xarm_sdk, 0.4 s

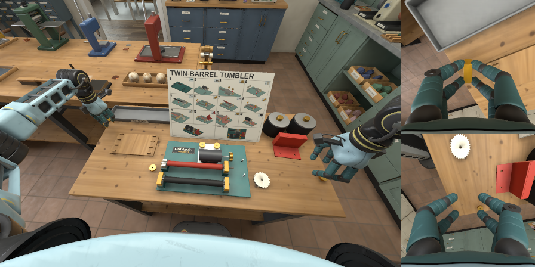R 326 -341 175, 0 0 -100, 98 -21 0, 35, tips 19 -26 131, 19 26 131, -19 26 131, -19 -26 131. L 535 475 64, 0 0 -100, -42 -91 0, 9, tips 18 12 130, 19 -13 131, -19 -13 131, -19 12 131. Base. Camera 126 6 582, 58 4 -81, 8 -100 0
right.set_servo_cartesian([325.8, -340.8, 175.4, 180.0, 0.0, 77.7])
right.set_gripper_position(266)
right.move_thumb(18.6, -25.5, 130.6)
right.move_index(18.6, 25.7, 131.0)
right.move_middle(-18.6, 25.7, 131.4)
right.move_ring(-18.6, -26.0, 131.4)
left.set_servo_cartesian([535.0, 475.4, 63.7, -179.8, -0.2, -25.2])
left.set_gripper_position(66)
left.move_thumb(18.5, 12.2, 129.8)
left.move_index(18.6, -12.7, 131.1)
left.move_middle(-18.6, -12.7, 130.6)
left.move_ring(-18.6, 12.4, 130.6)
base.move(0.0, 0.0, 0.0)

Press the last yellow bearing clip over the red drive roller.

right.set_servo_cartesian([325.8, -340.9, 175.4, 179.9, -0.1, 77.7])
right.set_gripper_position(265)
right.move_thumb(18.5, -25.5, 130.6)
right.move_index(18.6, 25.6, 131.0)
right.move_middle(-18.6, 25.5, 131.4)
right.move_ring(-18.6, -26.1, 131.3)
left.set_servo_cartesian([534.1, 474.5, 87.1, -180.0, 0.0, -25.2])
left.set_gripper_position(0)
left.move_thumb(18.5, -15.6, 112.1)
left.move_index(18.6, 29.7, 97.6)
left.move_middle(-18.6, 28.5, 99.0)
left.move_ring(-18.6, -28.6, 99.2)
